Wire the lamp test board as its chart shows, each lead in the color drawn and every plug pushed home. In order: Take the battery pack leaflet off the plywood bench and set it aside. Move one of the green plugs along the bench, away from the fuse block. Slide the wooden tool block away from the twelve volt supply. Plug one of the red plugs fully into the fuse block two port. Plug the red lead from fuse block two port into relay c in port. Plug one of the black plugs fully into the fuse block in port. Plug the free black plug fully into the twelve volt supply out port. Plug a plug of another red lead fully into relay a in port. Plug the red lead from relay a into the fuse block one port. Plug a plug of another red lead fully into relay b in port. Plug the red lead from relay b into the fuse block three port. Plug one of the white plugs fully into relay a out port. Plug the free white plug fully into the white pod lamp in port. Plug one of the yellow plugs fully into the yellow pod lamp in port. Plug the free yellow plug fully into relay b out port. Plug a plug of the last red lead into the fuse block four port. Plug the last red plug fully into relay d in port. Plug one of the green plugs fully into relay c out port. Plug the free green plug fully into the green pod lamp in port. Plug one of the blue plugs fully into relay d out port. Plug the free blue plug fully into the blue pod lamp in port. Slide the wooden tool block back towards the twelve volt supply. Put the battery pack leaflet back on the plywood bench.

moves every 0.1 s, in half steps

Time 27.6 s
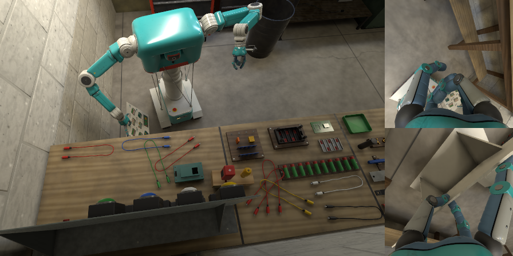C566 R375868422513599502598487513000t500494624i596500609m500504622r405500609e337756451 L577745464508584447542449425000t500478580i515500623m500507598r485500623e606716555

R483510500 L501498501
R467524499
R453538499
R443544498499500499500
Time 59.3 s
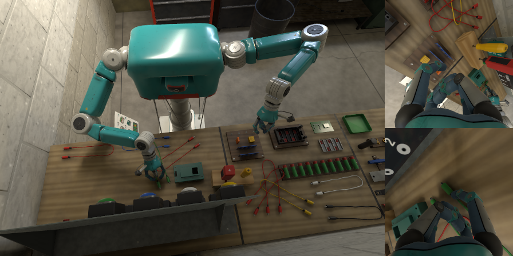C566 R461743292517580442477560577000t500522581i515500623m500493598r485500623e383705345 L579701334493589456521458412000t500478580i515500623m500508597r485500623e627648414

R499500496500496500500
R500500497500496500500
R500502497500496500500
R500502497500496500500
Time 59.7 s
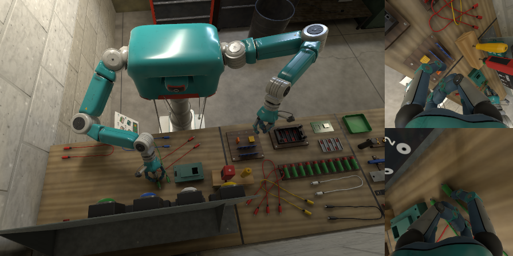C566 R461744291519580443474560576000t500522581i515500623m500493599r485500623e382705345 L579701334493589456521458412000t500478580i515500623m500507598r485500623e627648414

R500500497500496500500
R500500497500496500500
R501500496499496499500
R501500496499496499500
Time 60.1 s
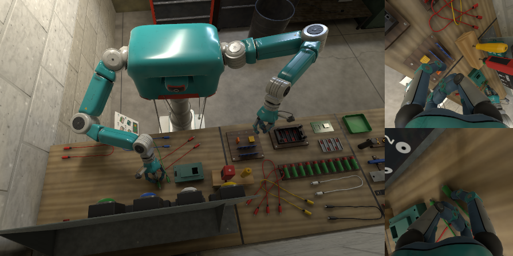C566 R461745290521580444472560575000t500522581i515500623m500493599r485500623e382705345 L579701334493589456521458412000t500478580i515500623m500508597r485500623e627648414

R500502497500496500500
R500502497500496500500
R500500497500496500500
R500500497500496500500
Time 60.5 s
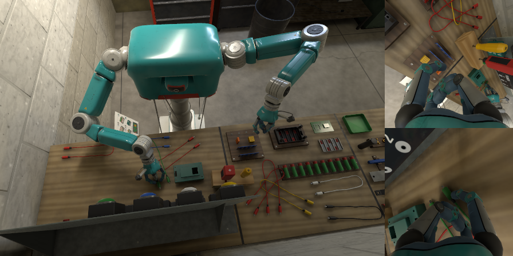C566 R461746289523580444470560574000t500522581i515500623m500493598r485500623e381705345 L579701334493589456521458412000t500478580i515500623m500507598r485500623e627648414

R500500497500496500500
R500502497500496500500
R500504497500496500500
R500506497500496500500
